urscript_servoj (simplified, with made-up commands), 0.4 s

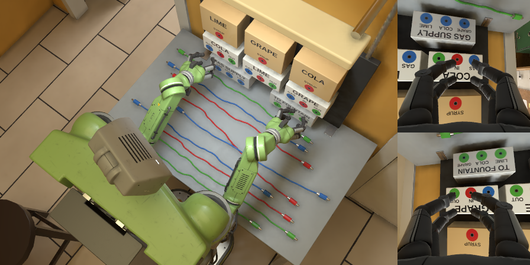R joints -5 -32 67 100 17 -92 -54, 570 -202 234, 84 -11 -53, 12 99 0, 28, tips 18 -22 147, 18 22 147, -18 22 147, -18 -22 147. L joints -5 -43 84 86 13 -83 -55, 580 200 235, 84 11 -53, -13 99 0, 28, tips 18 22 146, 18 -22 147, -18 -22 146, -18 22 146. Torso joints 632. Base. Camera -9 -361 1571, 24 28 -93, 60 -79 -9
right: servoj([-0.0808, -0.5608, 1.1715, 1.7404, 0.3003, -1.6122, -0.9423])
right: rq_move(199)
right: set_thumb([0.018, -0.022, 0.147])
right: set_index([0.018, 0.022, 0.147])
right: set_middle([-0.018, 0.022, 0.147])
right: set_ring([-0.018, -0.022, 0.147])
left: servoj([-0.0858, -0.7427, 1.4644, 1.5033, 0.2252, -1.4563, -0.9649])
left: rq_move(199)
left: set_thumb([0.018, 0.022, 0.146])
left: set_index([0.018, -0.022, 0.147])
left: set_middle([-0.018, -0.022, 0.146])
left: set_ring([-0.018, 0.022, 0.146])
set_torso([0.632])
set_base([0.000, 0.000, 0.0000])

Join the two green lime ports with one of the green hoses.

right: servoj([-0.1003, -0.5218, 1.1478, 1.6110, 0.0187, -1.7352, -0.5305])
left: servoj([-0.0753, -0.6010, 1.4113, 1.2907, -0.0358, -1.5527, -0.5769])
left: rq_move(198)
